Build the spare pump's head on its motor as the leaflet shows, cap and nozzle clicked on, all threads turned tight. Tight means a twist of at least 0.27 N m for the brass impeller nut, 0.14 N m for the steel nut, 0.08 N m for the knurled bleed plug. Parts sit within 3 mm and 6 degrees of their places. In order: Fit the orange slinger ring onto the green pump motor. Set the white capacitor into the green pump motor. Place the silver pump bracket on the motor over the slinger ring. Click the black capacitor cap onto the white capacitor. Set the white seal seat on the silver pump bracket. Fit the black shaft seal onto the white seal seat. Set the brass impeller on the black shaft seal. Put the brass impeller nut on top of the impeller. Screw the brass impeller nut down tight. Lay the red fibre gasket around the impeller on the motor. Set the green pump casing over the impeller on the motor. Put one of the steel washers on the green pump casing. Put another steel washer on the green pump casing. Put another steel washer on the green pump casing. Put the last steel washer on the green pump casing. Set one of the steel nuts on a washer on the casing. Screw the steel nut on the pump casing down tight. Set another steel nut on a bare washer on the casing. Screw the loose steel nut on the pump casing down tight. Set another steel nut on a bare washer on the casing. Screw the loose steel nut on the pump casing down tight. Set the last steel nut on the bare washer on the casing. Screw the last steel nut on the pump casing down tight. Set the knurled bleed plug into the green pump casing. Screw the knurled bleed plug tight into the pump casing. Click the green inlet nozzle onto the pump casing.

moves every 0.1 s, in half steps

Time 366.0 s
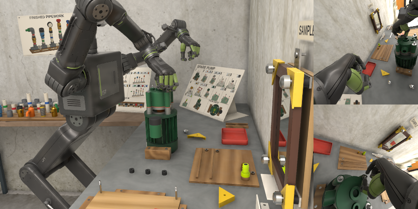C514 R508557517499600499579501439008t518531606i518563608m507544573r490540564l479539558e454478471 L536536595491597477443514581008t518470606i518436608m506456574r490460566l478461560e488533676

R502498500500384498500l500500502
R502498500500392500500i500499500e468564396
R500498498502402500500
R500498498502416498500
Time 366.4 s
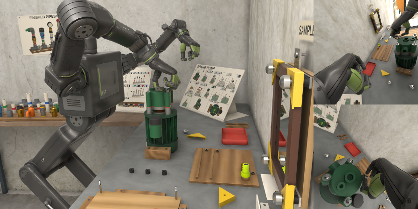C514 R508557517499600499599502515007t517531606i518563608m507544574r490540566l479539560e447491449 L536536595491597477443514581008t518470606i518436608m506456574r490460566l478461560e488533676

R500500498500430498500e489550455
R500498500500438500500
R500498500500440500500
R500498498500440500500
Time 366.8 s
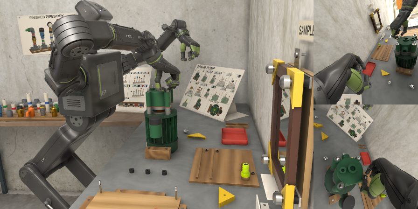C514 R508558517499600499583502555007t517531606i518563608m507544574r490540566l479539560e446501441 L536536595491597477443514581008t518470606i518436608m506456574r490460566l478461560e488533676

R500500498500440500500
R500500498500440500500e524544491
R500500498500438500500
R498498500500422500500
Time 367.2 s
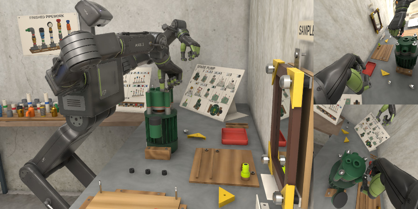C514 R509558518499600499546502589007t517531606i518563608m507544574r490540566l479539560e451511439 L536536595491597477443514581008t518470606i518436608m506456574r490460566l478461560e488533676

R498500500500404500500e561548523
R498500500500390500500
R498498502500382498500e579530558
R496498502502380498500
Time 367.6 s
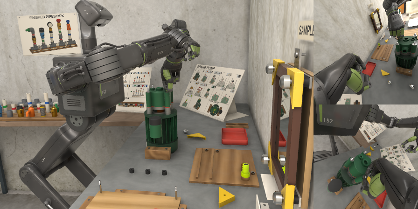C514 R508558518499600499470501595007t517531606i518563608m507544574r490540566l479539560e466520446 L537537595491597477443514581008t518470606i518436608m506456574r490460566l478461560e488533676

R496498502500380500500t500501500i500499500e575510582
R494500500498378500500t500505500i500495500
R496500500498380498500e555486589
R496500498498410498500i501495500e534476566
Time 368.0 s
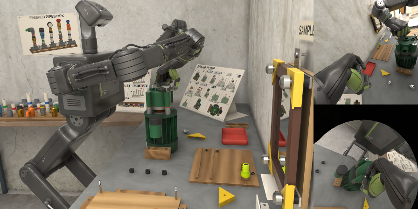C514 R508558519499600500411499546004t517533606i518560608m507544574r490540566l479539560e480522464 L537536595491597477443514581008t518470606i518436608m506456574r490460566l478461560e488533676

R496498498498460498500t500497500i500499500
R498498496498520498500t500500499i500497498l500500499e491490490
R500500496498576500500t500502498m500500497r500500498l500500498
R500498496498610500500i501497498r500500497l501500497e452492429
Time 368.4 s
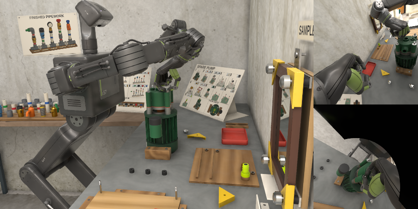C514 R508558519499600499410500543002t517534606i518559608m507544573r490540565l478539559e479519462 L536536595491597477443514581008t518470606i518436608m506456574r490460566l478461560e488533676

R500498496500620500500t501503499i501495498m500500497
R500498496500620500500t501504499i501494498m500500497r500500497l501501497e426480420
R500498496500620500500l500500498
R498498496502588498500t500502499i500497498m500500499r500500499l500500499
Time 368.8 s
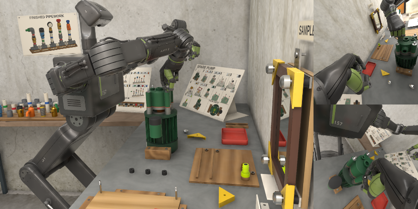C514 R508558518498600498476501597002t518534606i518558608m507544569r490540562l479540555e464515446 L536536595491597477443514581008t518470606i518436608m506456574r490460566l478461560e488533676

R498500496502540498500t499500500i500501500m500500502r500500502l500500501
Rt500497500i500503499r500500502l500500502
Rt500496501
Rt500498500
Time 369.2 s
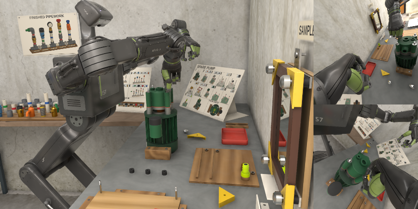C514 R508558518499600499493501600004t517533606i518560608m507544571r490540563l479540557e460515443 L537536595491597477443514581008t518470606i518436608m506456574r490460566l478461560e488533676

Rt500499500i500502500m500500501r500500501l500500501
Rm500500502r500500502l500500502
Rm500500503
hold
R496498500r500500501
hold
Rt500499501
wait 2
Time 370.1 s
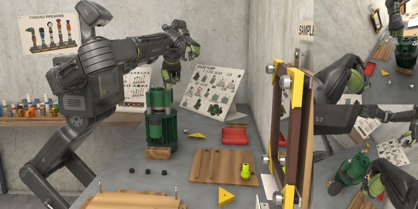C514 R508558518499600499493501600007t517531606i518563608m507544574r490540566l478539559e460515443 L537536595491597477443514581008t518470606i518436608m506456574r490460566l478461560e488533676

R498496500502464500500e525510517
R498496500504428502500
R498498502506412504500e563522553
R498500500506412504500
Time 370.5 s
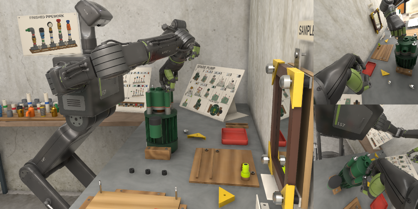C514 R508558518497600501453498588008t517531607i518563608m507544574r490540566l478539559e469518450 L537536595491597477443514581008t518470606i518436608m506456574r490460566l478461560e488533676

R496498500504412504500e558514565
R494498500504412504500
R494498500502416504500e546504570
R496500500500422504500e532476568
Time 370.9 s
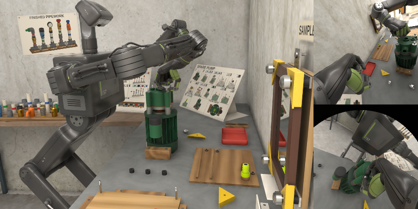C514 R508557519493600503410492543008t517531607i518563608m507544574r490540566l478539559e480521463 L537536595491597477443514581008t518470606i518436608m506456574r490460566l478461560e488533676

R498498500500444502500e515456553
R496498498500474502500
R496498496
hold
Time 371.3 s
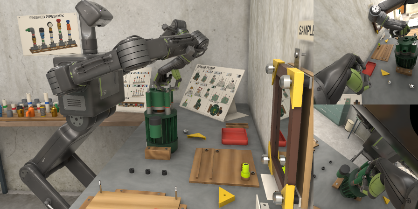C514 R507557519490600501402490518008t517531607i518563608m507544574r490540566l478539559e482516470 L536536595491597477443514581008t518470606i518436608m506456574r490460566l478461560e488533676

hold
hold
R498500500
R498504500
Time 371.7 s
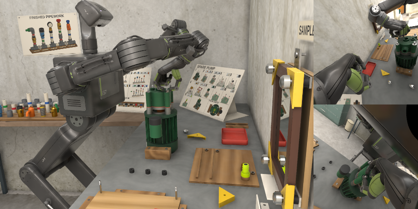C514 R508557519490600501402490518008t517531607i518563608m507544574r490540566l478539559e482516470 L537536595491597477443514581008t518470606i518436608m506456574r490460566l478461560e488533676

R498506498t500505500i500495500
hold
hold
R496500498t500501500i500498500
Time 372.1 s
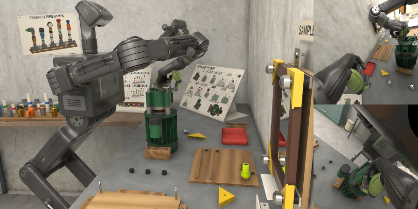C514 R508558519490600501402490518002t517534607i518559608m507544574r490540566l478539559e482516470 L537536595491597477443514581008t518470606i518436608m506456574r490460566l478461560e488533676

Rt501502498i501497498m500500499r500500499
Rt501503497i501496498m500500498r500501498l501500499
Rt501505497i501495498m500500497l501500498
Ri501494498m500500497r500501498
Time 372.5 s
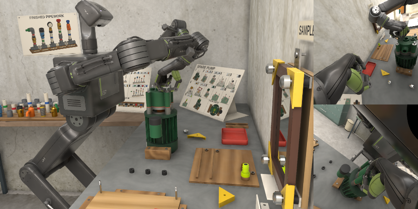C514 R508558519490600501402490518002t517534606i519558607m507544572r490541564l479540558e482516470 L536536595491597477443514581008t518470606i518436608m506456574r490460566l478461560e488533676

Rt501506497r500500498l500500498
Rt501507497i501493497m500500498r500500498
Rt501508496i501492496r500500498
R498500498500508500500t501509496l500500499
R500500498500550498500e480492465
